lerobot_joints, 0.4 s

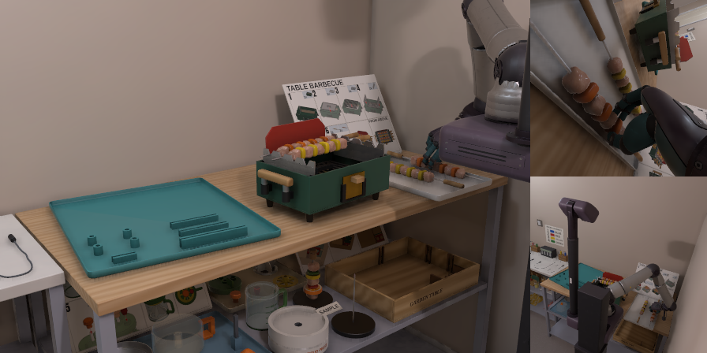R joints 39 68 -16 80 -113 -70 -14, 491 -278 32, 51 0 -86, 0 100 -1, 26, tips 15 25 124, 23 66 125, 6 65 124, -10 42 56, -22 42 51. Torso joints 759. Base. Camera -625 1162 520, 78 -56 -29, -58 -81 -1
{"j1.pos": 38.6, "j2.pos": 68.3, "j3.pos": -15.9, "j4.pos": 79.8, "j5.pos": -113.2, "j6.pos": -70.2, "j7.pos": -13.7, "grip.pos": 27, "thumb_x.pos": 14.7, "thumb_y.pos": 25.0, "thumb_z.pos": 124.1, "index_x.pos": 23.4, "index_y.pos": 65.8, "index_z.pos": 124.9, "middle_x.pos": 6.2, "middle_y.pos": 65.4, "middle_z.pos": 124.2, "ring_x.pos": -10.1, "ring_y.pos": 42.1, "ring_z.pos": 56.2, "little_x.pos": -21.8, "little_y.pos": 41.5, "little_z.pos": 50.8, "t1.pos": 759.3, "forward.pos": 0.0, "left.pos": 0.0, "turn_left.pos": 0.0}

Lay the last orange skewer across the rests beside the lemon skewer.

{"j1.pos": 36.0, "j2.pos": 66.1, "j3.pos": -14.7, "j4.pos": 85.9, "j5.pos": -110.9, "j6.pos": -66.8, "j7.pos": -16.1, "grip.pos": 11, "thumb_x.pos": 16.2, "thumb_y.pos": 40.3, "thumb_z.pos": 120.5, "index_x.pos": 22.5, "index_y.pos": 58.4, "index_z.pos": 123.0, "middle_x.pos": 5.9, "middle_y.pos": 59.3, "middle_z.pos": 121.9, "ring_x.pos": -10.3, "ring_y.pos": 42.2, "ring_z.pos": 56.2, "little_x.pos": -21.4, "little_y.pos": 41.4, "little_z.pos": 50.8, "t1.pos": 759.4, "forward.pos": -0.1, "left.pos": 0.0, "turn_left.pos": 0.0}
